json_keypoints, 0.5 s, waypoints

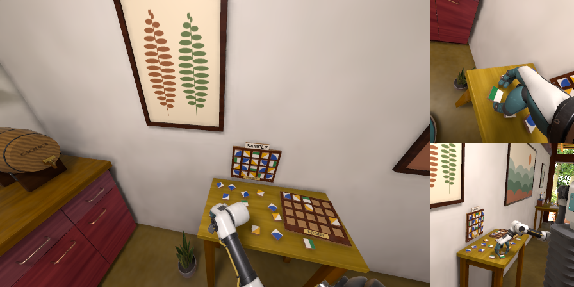R 431 -225 36, 0 1 -100, 99 13 0, 45, tips 15 17 124, 23 76 125, 7 77 125, -10 40 66, -21 39 59. Base. Camera 72 -42 730, 77 -37 -51, -43 -90 0
{"arm": {"points": [430.3, -225.6, 156.4, 398.4, -229.1, 36.3, 462.9, -220.9, 36.5], "thumb": [14.9, 16.8, 124.5], "index": [23.3, 76.4, 125.1], "middle": [6.7, 77.1, 125.0], "ring": [-9.7, 40.3, 66.0], "little": [-21.1, 39.0, 59.3]}, "base": [0.0, 0.0, 0.000]}

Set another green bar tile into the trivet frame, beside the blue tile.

{"arm": {"points": [430.8, -225.4, 136.4, 404.1, -228.4, 16.3, 458.3, -221.4, 16.5], "thumb": [14.9, 23.0, 124.0], "index": [23.3, 72.3, 125.1], "middle": [6.7, 72.5, 125.0], "ring": [-10.7, 40.4, 66.0], "little": [-20.8, 39.0, 59.3]}}
